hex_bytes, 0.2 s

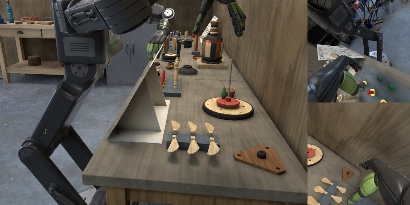R 179 89 789, 0 100 0, 99 0 -12, 96, tips 15 -12 123, 21 106 124, 4 106 125, -13 107 122, -28 104 102. L 8 290 1390, 0 100 0, 56 0 83, 43, tips 15 -18 124, 24 -76 126, 7 -76 126, -10 -40 66, -21 -39 59. Base. Camera 464, 0 36 93, 100 -1 0

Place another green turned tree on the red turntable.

8008008008008008000008008008008008008008008008008008008008008008008E78169727FB7F599D8BD800800800800800800800800800800800800800800800800800800
